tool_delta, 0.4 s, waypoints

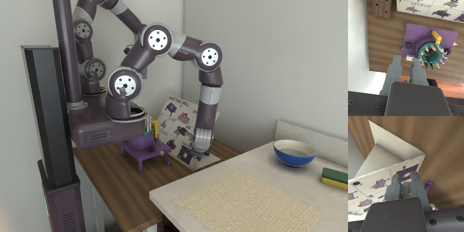R 111 486 924, 2 70 71, -46 64 -62, 19. L -161 197 1227, 0 100 1, 56 0 -83, 19. Base. Camera 599, 0 32 95, 100 -1 0

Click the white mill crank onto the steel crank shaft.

R405554545489480541482 L500500500 B500500500
